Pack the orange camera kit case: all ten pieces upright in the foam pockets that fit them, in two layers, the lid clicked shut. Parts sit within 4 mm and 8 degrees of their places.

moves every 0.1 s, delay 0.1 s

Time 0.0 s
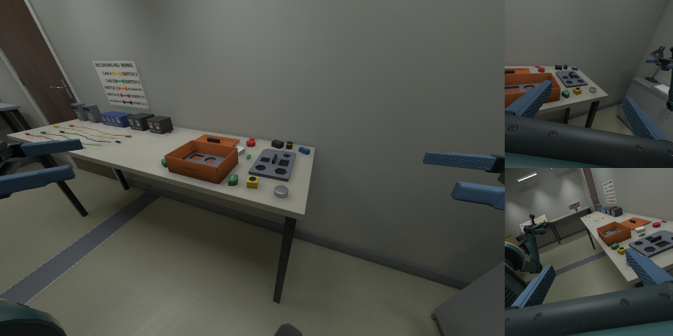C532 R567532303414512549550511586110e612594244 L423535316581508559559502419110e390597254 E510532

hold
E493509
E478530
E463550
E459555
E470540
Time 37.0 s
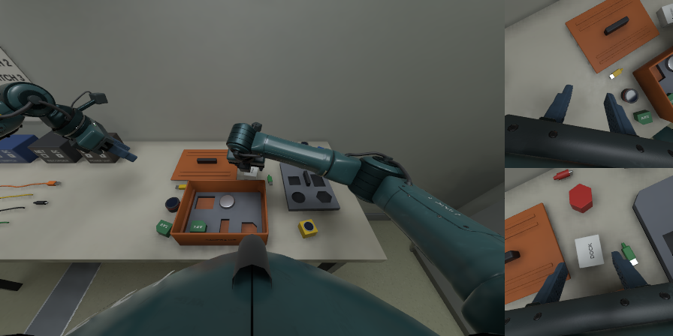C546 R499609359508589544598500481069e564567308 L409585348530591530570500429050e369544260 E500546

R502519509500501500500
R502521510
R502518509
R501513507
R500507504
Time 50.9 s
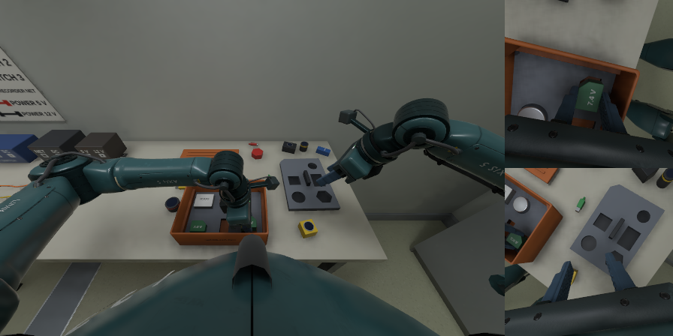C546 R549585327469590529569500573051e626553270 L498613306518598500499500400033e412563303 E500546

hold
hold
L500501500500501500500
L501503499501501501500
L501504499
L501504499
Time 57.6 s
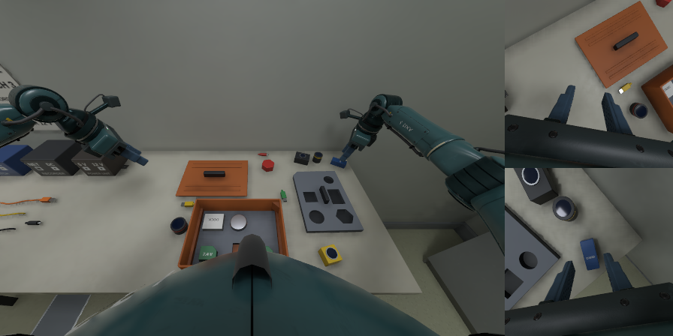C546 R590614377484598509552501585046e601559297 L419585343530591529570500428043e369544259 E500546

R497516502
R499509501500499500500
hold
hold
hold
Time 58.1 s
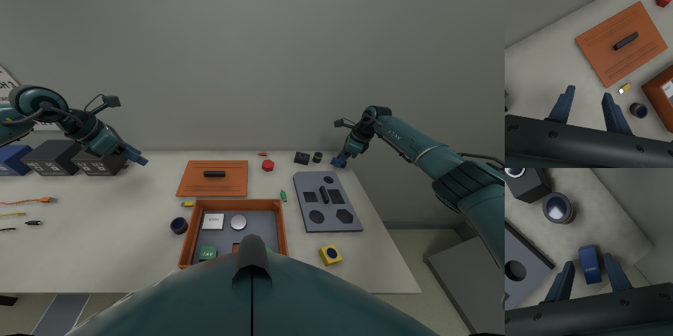C546 R589620377484598509551501586046e600560298 L419585343530591529570500428043e369544259 E500546

hold
R500500500500500500466
hold
hold
hold
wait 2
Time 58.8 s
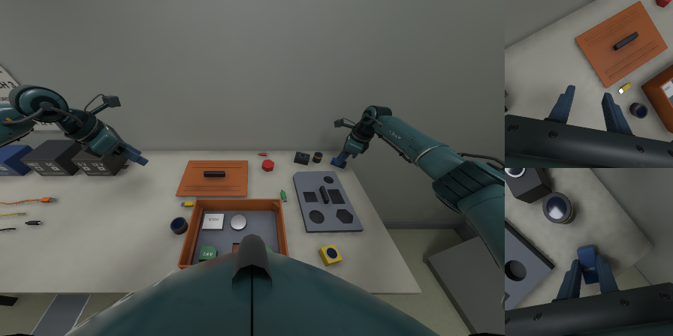C546 R589620377484598509551501586023e600560298 L419585343530591529570500428043e369544259 E500546

R500498500
R500489500
R500477500
R500466499
R498460498500501500500
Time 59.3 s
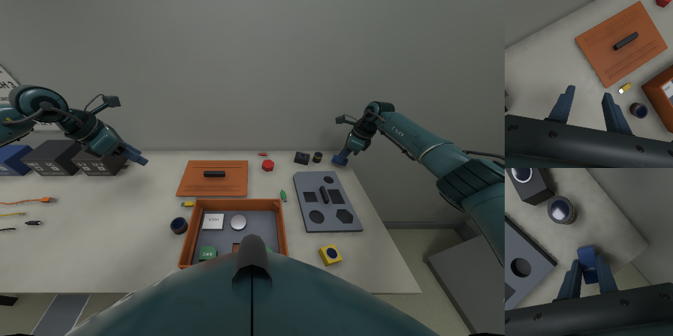C546 R589613377484598509551501586023e602557297 L419585343530591529570500428043e369544259 E500546

R489460491500504500500
R478465482499507499500
R468478471499509499500
R460490464499512500500
R456498460499513500500
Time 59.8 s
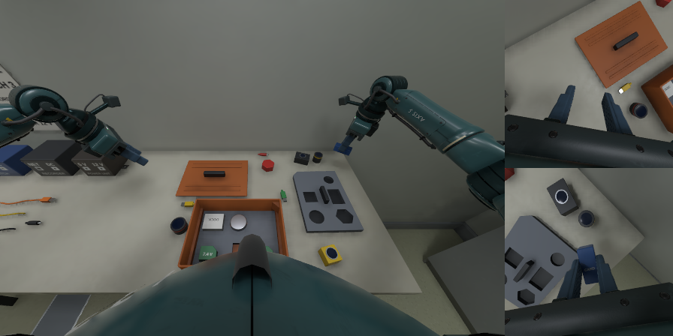C546 R578596368486599511561500579023e610554291 L419585343530591529570500428043e369544259 E500546

R455500460499513500500
R454501460499514500500
R454502460499514500500
R453502459499514500500
R453502459499514500500
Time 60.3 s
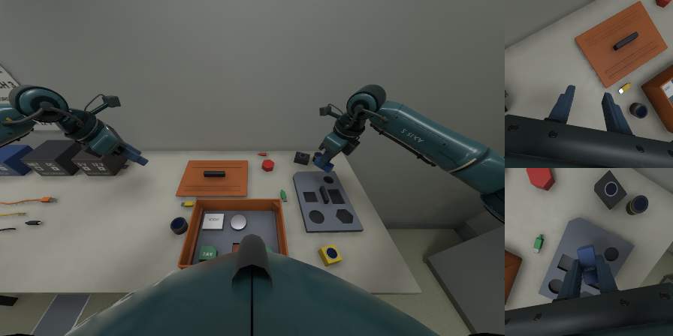C546 R553595346491599513579500561023e611558289 L419585343530591529570500428043e369544259 E500546

R453502460499514500500
R454501460500514500500
R454501460500514500500e475505519
R454501460500514501500e472494523
R454501460500513501500e467481527
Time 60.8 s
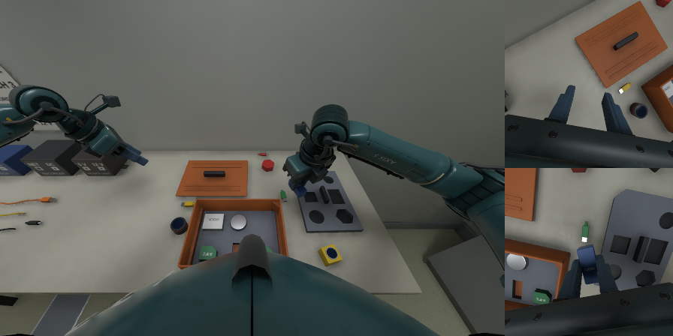C546 R527596323495599515593499538023e598561299 L419585343530591529570500428043e369544259 E500546

R454501460500514500500e461477529
R455500460500514500500e452481527
R456501461500514501500e447481523
R458504463500513501500e444480518
R462507466500512501500e445490511
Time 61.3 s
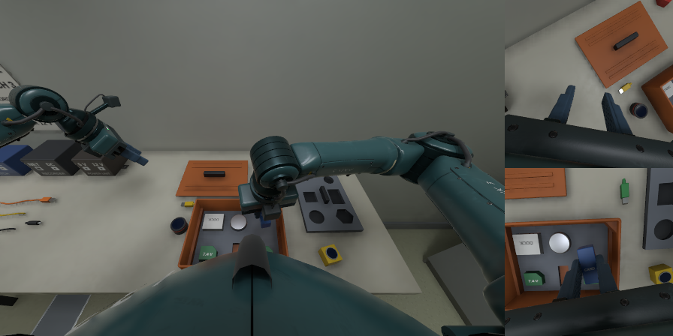C546 R502597301499599516599499512023e571549312 L419585343530591529570500428043e369544259 E500546

R470514472500509501500
R478520479500507501500
R488525487500504500500
R495527494
R499524497500500501500
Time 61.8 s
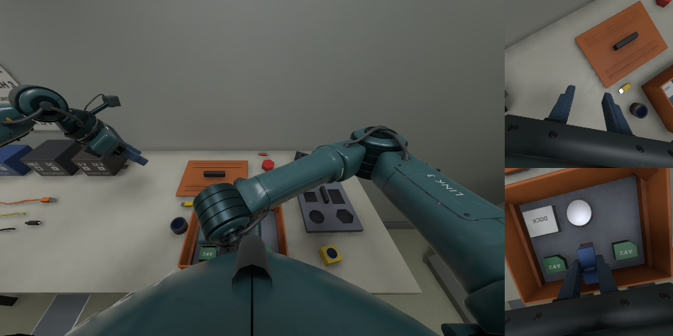C546 R490607290502599517600498499023e556555313 L419585343530591529570500428043e369544259 E500546

R500520498
R500512499
hold
hold
hold
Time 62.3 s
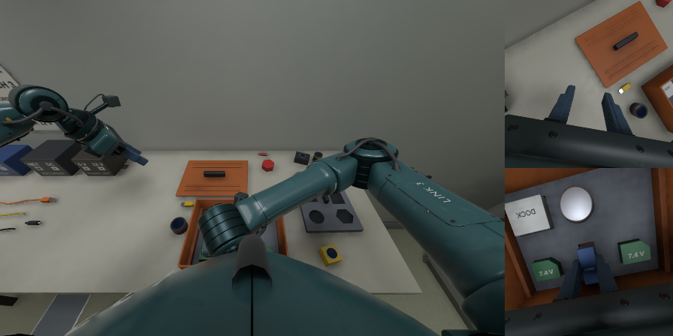C546 R490614289501599517600499499023e556558312 L419585343530591529570500428043e369544259 E500546

R500501501
R500502502
R500504501
R500504500
R500504500
R500504500
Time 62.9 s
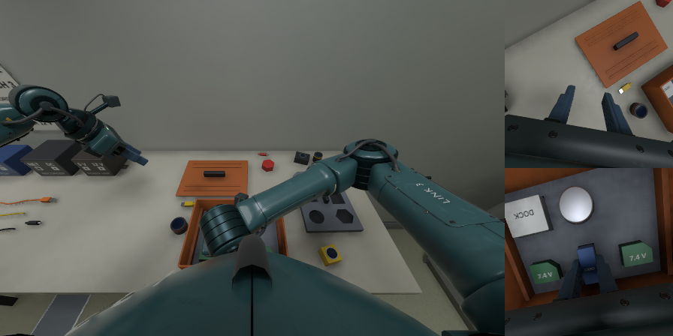C546 R490616289501599517600499499023e557559312 L419585343530591529570500428043e369544259 E500546

R500505500
R500505500
R500504500
R500504500
R500504500
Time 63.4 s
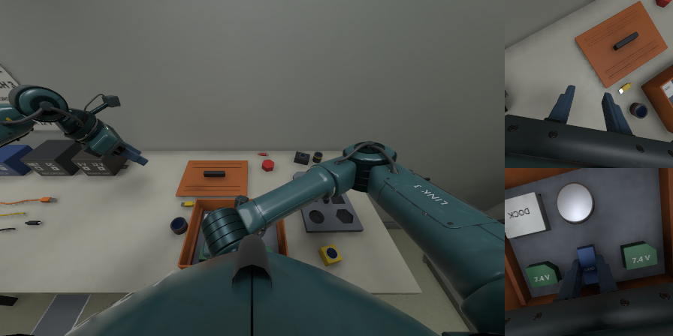C546 R490619289501599517600499499023e557560311 L419585343530591529570500428043e369544259 E500546

hold
hold
R500500500
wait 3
R500500500500500500515
R500500500500500500510
hold
hold
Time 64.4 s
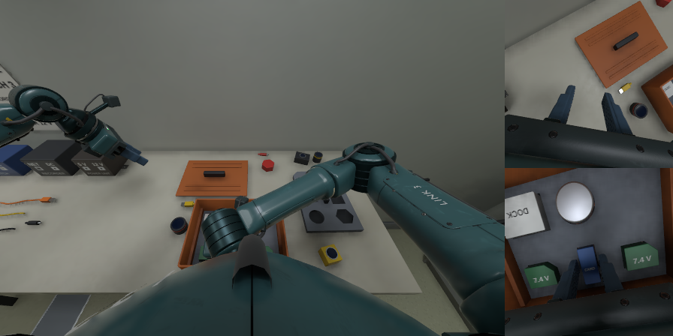C546 R490619290501599517600499499033e557560311 L419585343530591529570500428043e369544259 E500546

R500496500
R501487500
R501476500
R502465501
R508461505500495500500
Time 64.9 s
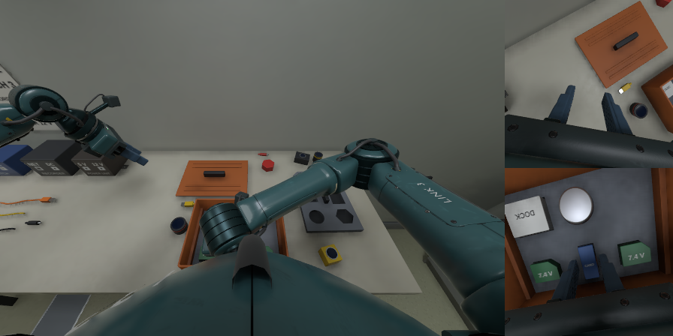C546 R490611289501599517600500499033e557556312 L419585343530591529570500428043e369544259 E500546

R522465513499486500500
R535475521498479500500
R542487525498475501500
R544496526498473501500
R545500527499473501500
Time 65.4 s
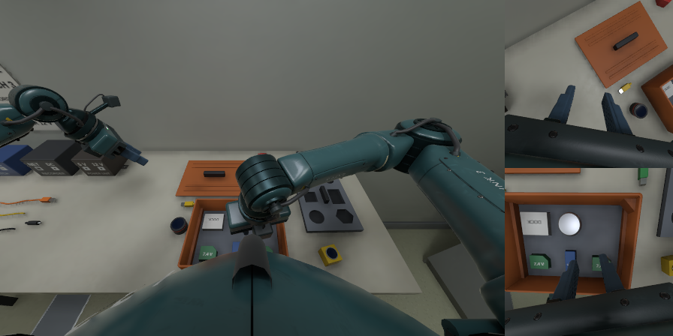C546 R504597298495599514596501528033e578547311 L419585343531591529570500428043e369544259 E500546

R545501527499473502500
R545501527500472502500
R545501527501471502500
R544501527501472502500
R545501527502472503500
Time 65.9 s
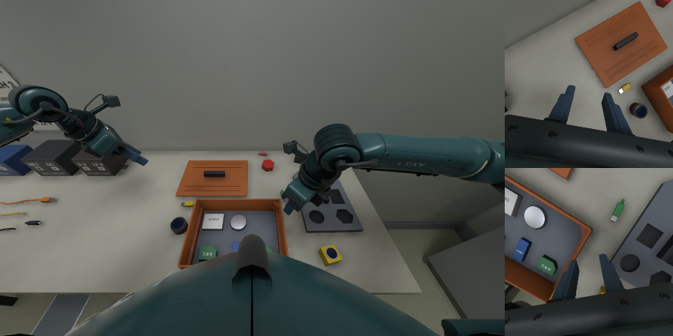C546 R531597314483598508565505576033e614545289 L419585343531591529570500428043e369544259 E500546

R545501527503472504500
R544501527503472504500
R544502527503472504500
R541505525504474504500
R535512521504478503500
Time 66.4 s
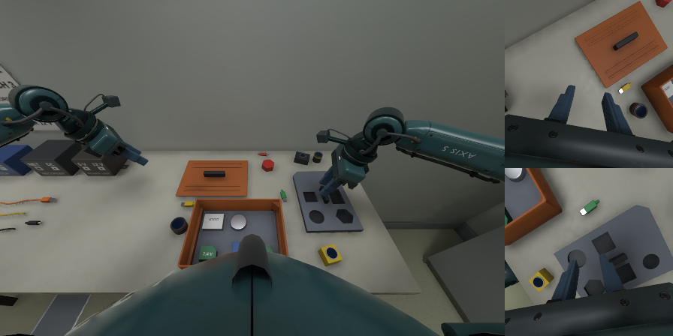C546 R556598329473596502519504598033e624545275 L419585343530591529570500428043e369544259 E500546

R524517516503484502500
R510520508502492501500
R501517502
R499509500
R500502500500500500500
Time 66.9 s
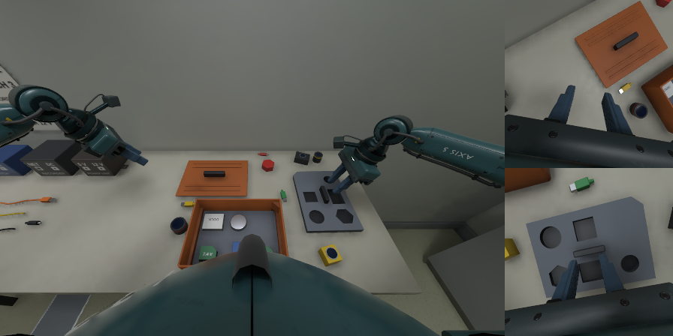C546 R564606335469595500499500600033e625547274 L419585343530591529570500428043e369544259 E500546

hold
hold
R499502500500500500540
R498504500500500500540
R498506500500500500540e499499502
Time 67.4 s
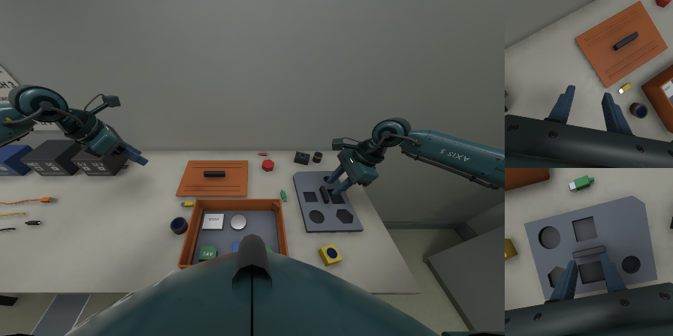C546 R564608335469595500499500600045e624548275 L419585343530591529570500428043e369544259 E500546

R498506500500500499537e499499502
R497506500e499500502
R496508500
R496511501
R495514500
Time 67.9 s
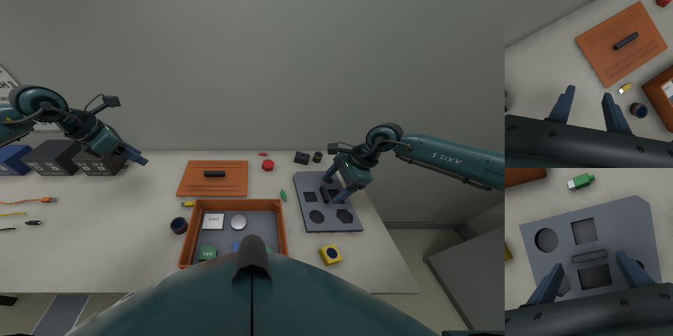C546 R562612335470595500499500600082e623549276 L419585343530591529570500428043e369544259 E500546

R495516500
R495515500
R497509500
hold
hold
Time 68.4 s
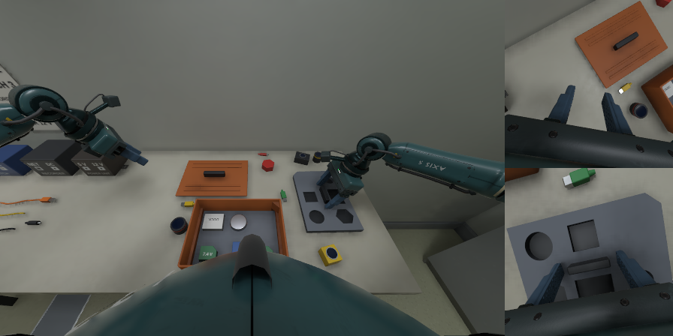C546 R560618335470595500499500600082e622551278 L419585343530591529570500428043e369544259 E500546

hold
R500500500500500500466
hold
hold
hold
hold
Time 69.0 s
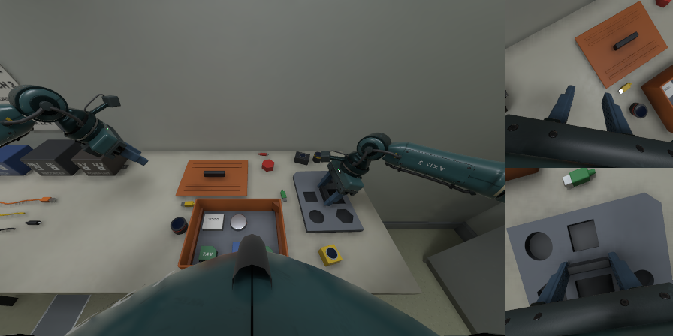C546 R560618335470595500499500600060e622551278 L419585343530591529570500428043e369544259 E500546

hold
R500494500
R500484500
R500471500
R500462500
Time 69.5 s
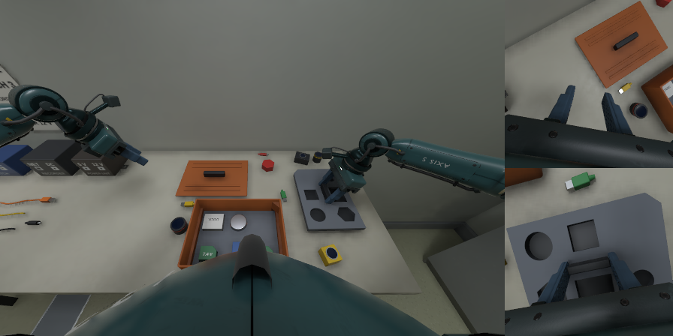C546 R560613335470595500499500600059e622550277 L419585343530591529570500428043e369544259 E500546

R497458498500502500500
R490457495499506499500
R481467491499512497500
R472481487499518497500
R467492484499522497500e493494512
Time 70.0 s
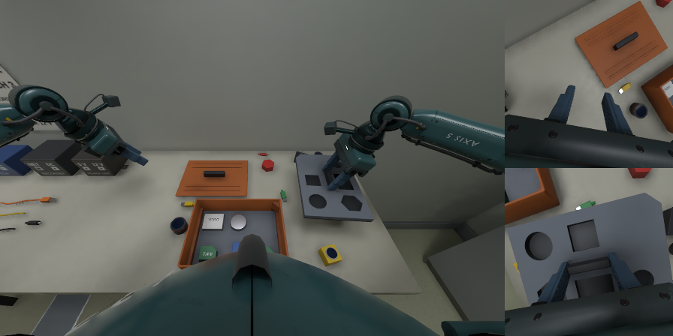C546 R552593331474596503517501599059e622543279 L419585343530591529570500428043e369544259 E500546

R465496483499522497500e490495516
R465496483499522498500e485496520
R466497483499522498500
R466497483499523498500
R465497483500523499500
